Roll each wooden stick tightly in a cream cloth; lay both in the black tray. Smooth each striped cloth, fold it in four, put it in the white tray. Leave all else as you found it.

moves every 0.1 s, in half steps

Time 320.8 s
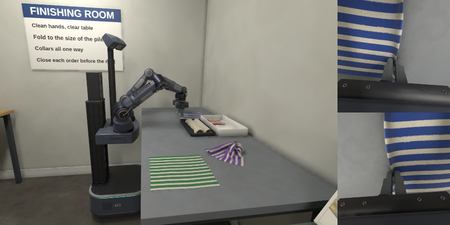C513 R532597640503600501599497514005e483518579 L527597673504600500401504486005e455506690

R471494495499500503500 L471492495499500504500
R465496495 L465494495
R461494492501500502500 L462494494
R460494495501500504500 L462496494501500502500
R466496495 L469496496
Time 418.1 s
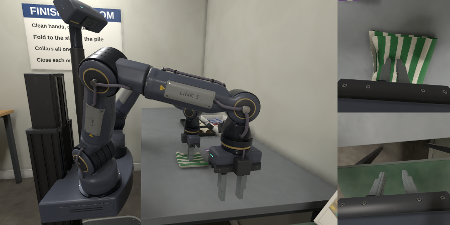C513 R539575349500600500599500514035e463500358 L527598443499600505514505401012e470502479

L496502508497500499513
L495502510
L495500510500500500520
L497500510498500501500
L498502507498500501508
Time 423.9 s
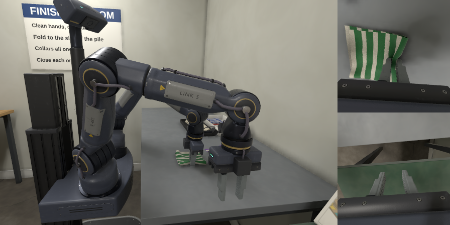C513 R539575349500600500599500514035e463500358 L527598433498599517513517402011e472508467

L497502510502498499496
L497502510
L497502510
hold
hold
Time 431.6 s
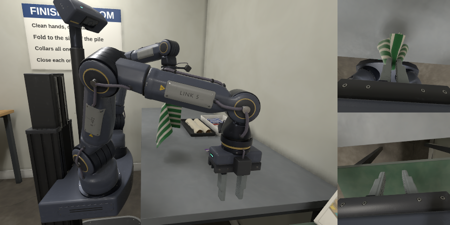C513 R539575349500600500599500514035e463500358 L500534452500600500514500401009e440487501

hold
hold
hold
hold
hold
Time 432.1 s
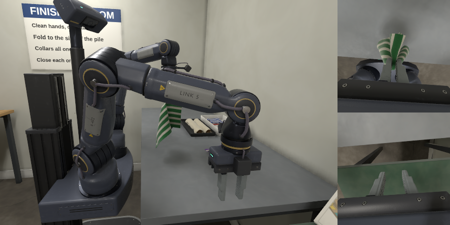C513 R539575349500600500599500514035e463500358 L500534452500600500514500401009e440487501

hold
hold
hold
hold
hold
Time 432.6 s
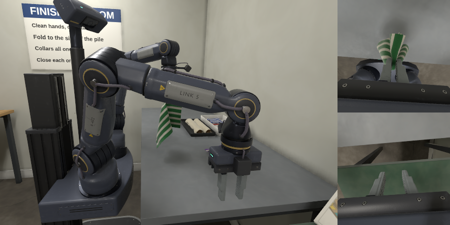C513 R539575349500600500599500514035e463500358 L500534452500600500514500401009e440487501

hold
hold
hold
hold
hold
hold
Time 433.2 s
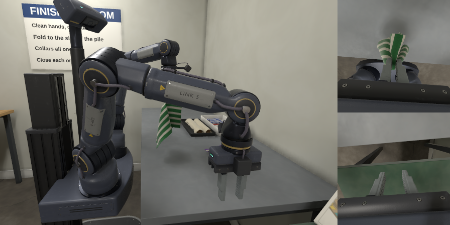C513 R539575349500600500599500514035e463500358 L500534452500600500514500401009e440487501

hold
hold
hold
L500500487
L502502470
L504506456
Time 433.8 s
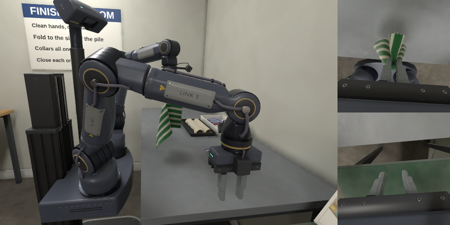C513 R539575349500600500599500514035e463500358 L501535447500600500514500401009e442487499

L505508452
L505508447
L505508447
L505510452
L504514456
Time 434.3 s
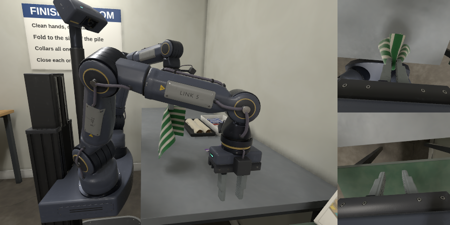C513 R539575349500600500599500514035e463500358 L503538433500600500514500401009e447489489

L504522463
L505532465
L505540471
L505544477
L506546485
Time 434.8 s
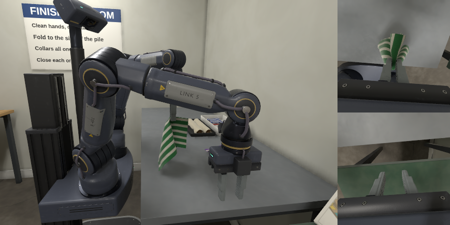C513 R539575349500600500599500514035e463500358 L505548425500600500514500401009e451491482

L511546494
L519550500
L525552504
L527554506
L529552505
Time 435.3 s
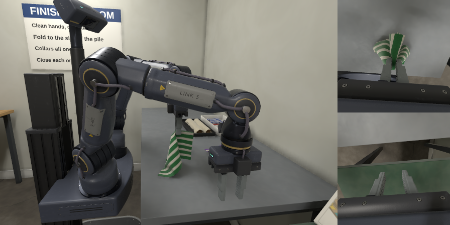C513 R539575349500600500599500514035e463500358 L511562424500600500514500401009e455494480

L532552506
L534550507
L536548507
L538548506
L537546509
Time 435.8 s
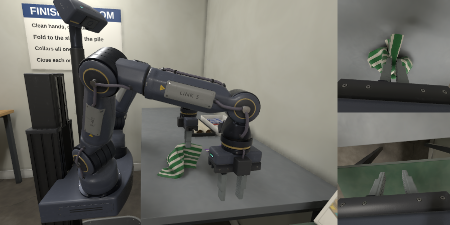C513 R539575349500600500599500514035e463500358 L522576426500600500514500401009e463499477

L539544508
L541540507
L539540508
L537536509
L534532507
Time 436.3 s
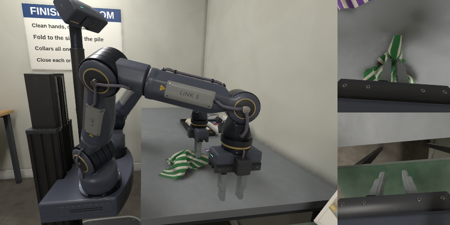C513 R539575349500600500599500514035e463500358 L533587428500600500514500401009e472506474

L532524506
L527520506
L525516504
L521514506
L516510505
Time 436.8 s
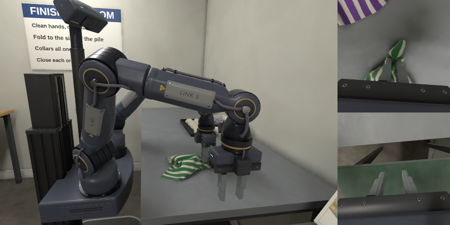C513 R539575349500600500599500514035e463500358 L540593429500600500514500401009e478512472

L512506504
L505502502
hold
hold
hold
R486500515500504500500 L498498501502508499500
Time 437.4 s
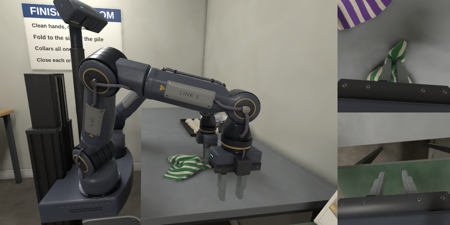C513 R539576349500600500599500514035e463500358 L542594429500600500513500401009e479513472

R473500532500508500500 L498498501502516499500
R464500544500510500500 L499498503500522500500
R458502550500514500500 L499496503498526501500
R452504559500516500500 L498496501500530500500
R449504562500516500500 L499496503499532498500
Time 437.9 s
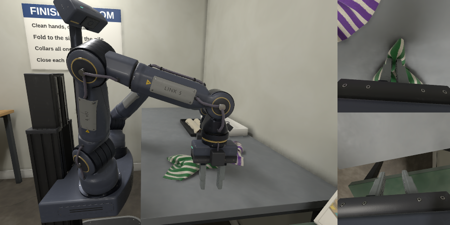C513 R528577362500600500600500501035e455495362 L542593429500600500489500401009e480513473

R447504567500516500500 L499496503500534500500
R449504568500516500500 L499496503500534500500
R452504569500518500500 L501498502500532500500
R454506569500518500500 L501496502500532500500
R461508566500516500500 L498498501500530500500
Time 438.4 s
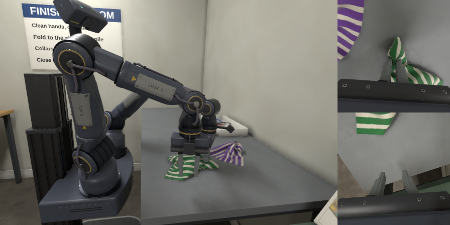C513 R516579381501600499599499485035e444491367 L542593429500600500459500409009e482514475

R465510565502516499500 L498498501500528500500
R467514570502518499500 L499498503500530500500
R468518574500518500500 L499496503499530498500
R469524576500518500500 L499496503499530498500
R471526575499520498500 L499496503500530500500
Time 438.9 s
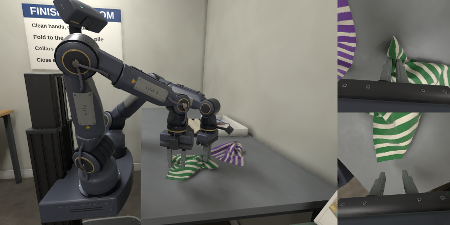C513 R508583398501600499595499470035e444490368 L542592429500600500437500422009e482514476

R472524573499518498500 L499498503500528500500
R474522566501516497500 L499498503500524500500
R480518553501514497500 L499498503500518500500
R486514539500510500500 L498498501500514500500
R491508522500506500500 L498498501500508500500
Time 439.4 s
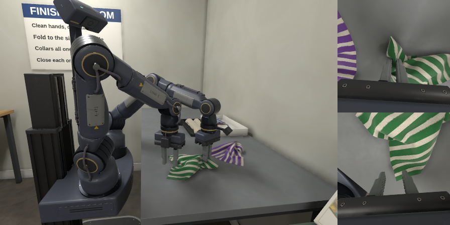C513 R502590414502600499590497457035e452491368 L542592429500600500422500438009e483515477

hold
hold
hold
R503504501500494500500
R506512500500488500500e521506493
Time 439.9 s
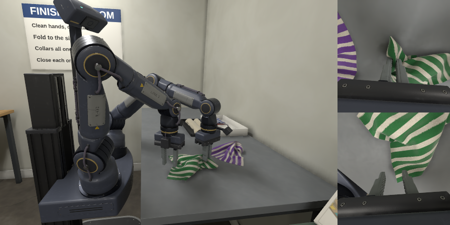C513 R503591415502600499591497459035e453492368 L542592429500600500422500438009e483515477

R508518499500484500500
R508520499500484500500
R506518500500486500500
R503514501500492500500
R501512502
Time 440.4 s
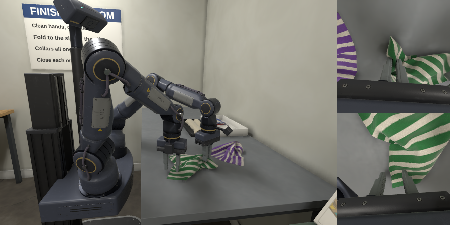C513 R505596414502600499595498469035e459493367 L542592429500600500422500438009e483515477

R500510500
R498510501
R498508501
R498506501
R498506501
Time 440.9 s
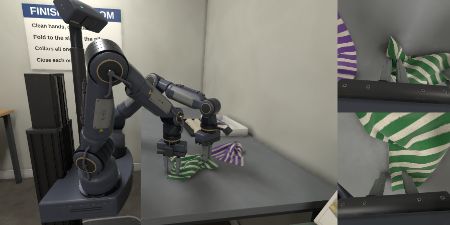C513 R505598414502600499595498469035e461494367 L542592429500600500422500438009e483515477

R498506501
hold
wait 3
R500502500500500500495
R502502499500500500491
hold
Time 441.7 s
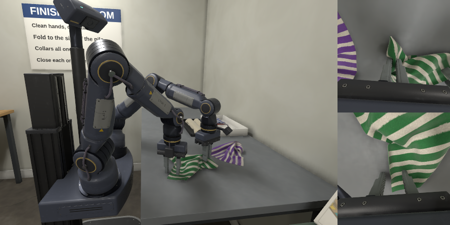C513 R505599414503600499595497469035e461494367 L542592429500600500422500438009e483515477

R502502499500500500487
R504502499
R502502499500500500496
R502502499
R502502499499500498496
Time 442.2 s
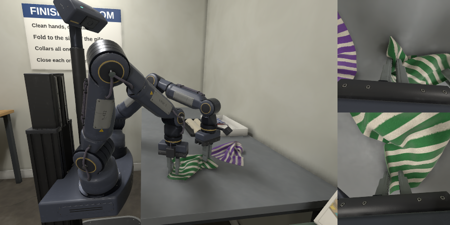C513 R507599414503600499595497469014e462494367 L542592429500600500422500438009e483515477

R504502499
R502502499499500498495
R502502499
R504502499499500496497
R504502499
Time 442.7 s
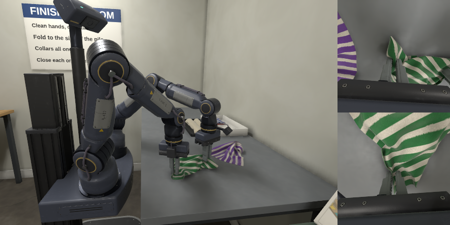C513 R508599413506600499595494469008e461494367 L542592429500600500422500438009e483515477

R503502501
R504502501
R504502499
hold
hold
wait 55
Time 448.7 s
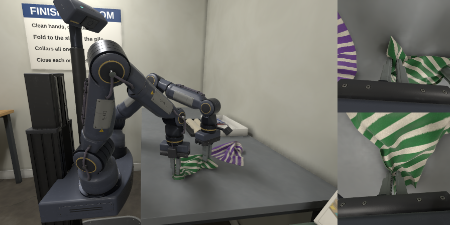C513 R509599413506600499595494469008e462495367 L542592429500600500422500438009e483515477

R498502501498500501497
hold
R498502501500500500500
hold
R498502501500500500497
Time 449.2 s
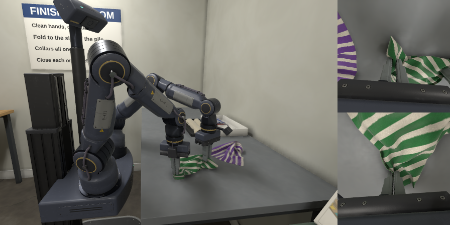C513 R509599413506600498595494469002e462495367 L542592429500600500422500438009e483515477

hold
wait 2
R498494501501500502505 L498492501500502500500
R497486499502498506500 L497486499
R497478499502496506500 L496482499500504500500
R497474499502496506500 L496478499500504500500
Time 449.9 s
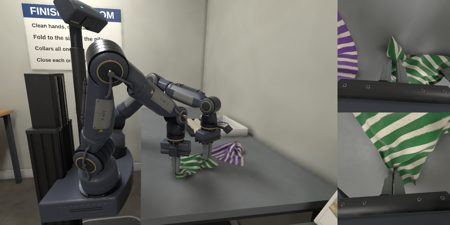C513 R509596413503600499596497471002e461494367 L542590429500600501420500440009e483514477

R497470499502496506500 L496476499499504498500
R497466497501494504500 L496474499500504500500
R496460495500492500500 L495470498500504500500
R497456492498488501500 L494468496498504501500
R496454489498486501500 L494466496500506500500
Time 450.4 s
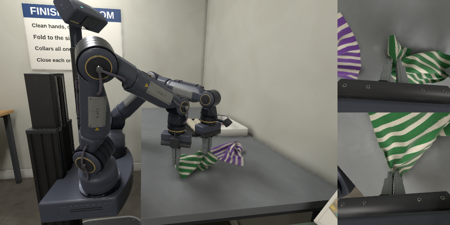C513 R508586411500600500597500478002e454492367 L541582428500600500418500443009e481513477

R495454487500484500500 L496464493500506500500
R495454485500484500500 L495466491500506500500
R495460485500486500500 L495472491500506500500
R497466484500486500500 L497476491500506500500
R498468482500486500500 L498478488500506500500
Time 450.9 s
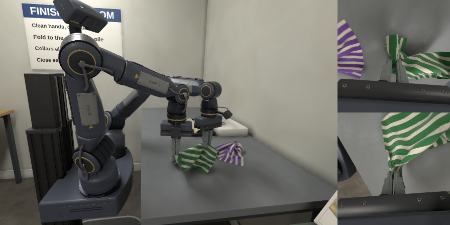C513 R508575407500600501600500492002e444490368 L541574425500600500415500448009e481513475

R499472479498486501500 L499482485500508500500
R500476481498486501500 L499484484499508498500
R499480484500488500500 L497486486499506498500
R498484488500492500500 L499488490500504500500
R498490494
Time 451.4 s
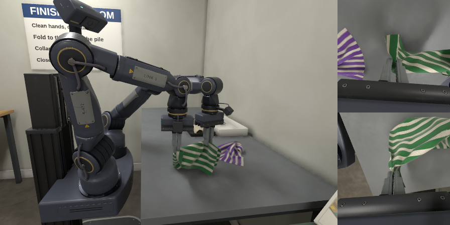C513 R508569402500600500600500503002e440490369 L541570421500600500412500453009e481514472

hold
R498500501
L498498501
hold
hold
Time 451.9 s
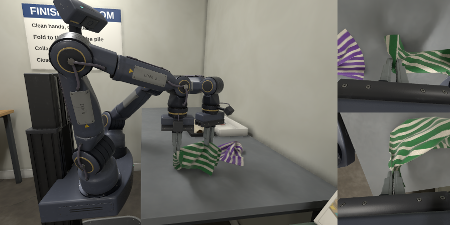C513 R508569401500600500600500503002e440490369 L541570421500600500412500453009e481515471

hold
hold
hold
hold
hold
hold
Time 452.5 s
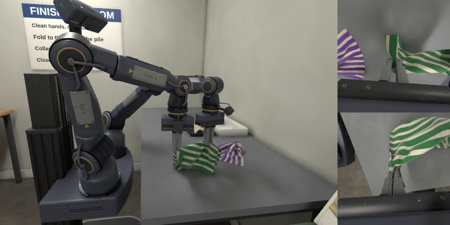C513 R508569401500600500600500503002e440490369 L541570421500600500412500453009e481515471

hold
R498480505500498500500 L498480505500502500500
R496460508500496500500 L495460510500504500500
R495444510 L494444515500506500500
R496438512500496500500 L493438515500506500500
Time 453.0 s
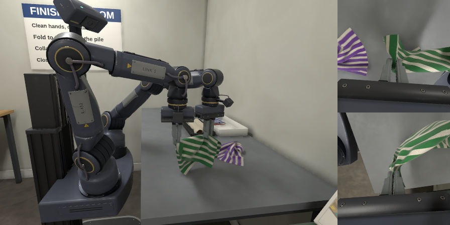C513 R508560403500600500600500505002e438489369 L541561423500600500410500456009e480514472

R496440514500496500500 L493440517500506500500
R496448518500496500500 L493448522500506500500
R494458525 L492458532500508500500
R491468535500498500500 L490466544500508500500
R490474546500496500500 L487470555500508500500
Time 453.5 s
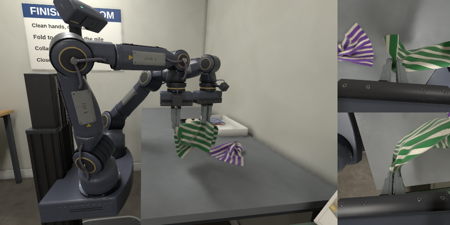C513 R507548409500600500600500508002e439490369 L539549431500600500407500462009e478510475

R489474554 L486472564500508500500
R488478557500498500500 L487478566500508500500
R488480557500498500500 L487478566500508500500
R491484547500498500500 L488482557500506500500
R493488534500498500500 L489488542
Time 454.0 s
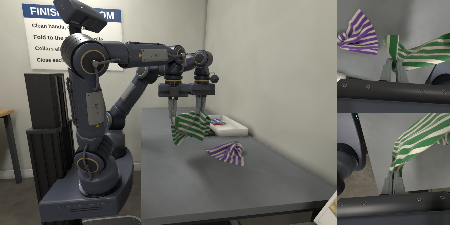C513 R504543423500600500599500510002e447490369 L536544448500600500405500468009e472502489

R494494521 L493492523500502500500
hold
L498498501
hold
hold
